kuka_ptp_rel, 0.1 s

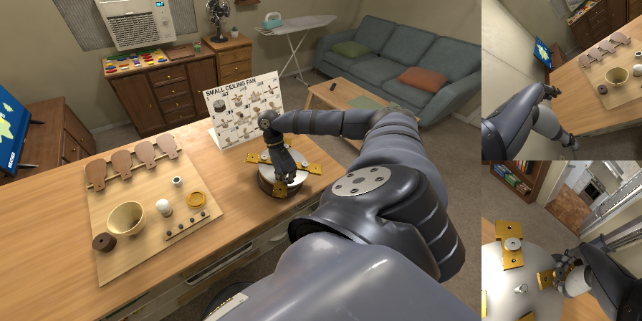R joints 37 74 -58 101 -87 105 33, 313 -426 140, 0 0 -100, -99 13 0, 20, tips 15 28 124, 24 63 125, 6 63 124, -10 40 63, -21 39 57. L joints 65 94 -36 138 86 -82 46, 380 331 432, 0 0 -100, -100 0 0, 96, tips 15 12 123, 21 -106 124, 4 -106 125, -13 -107 122, -28 -104 102. Torso joints 866. Base. Head -40 50. Camera 109 -49 715, 49 -41 -77, -64 -77 0

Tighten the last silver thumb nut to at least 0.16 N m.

R: PTP_REL {A1 -0.27, A2 0.20, A3 0.22, A4 -0.37, A5 0.93, A6 -0.67, A7 1.27}
R: GRIP(5.4)
R: SET_ring({ring_x 0.0, ring_y 0.0, ring_z -1.2})
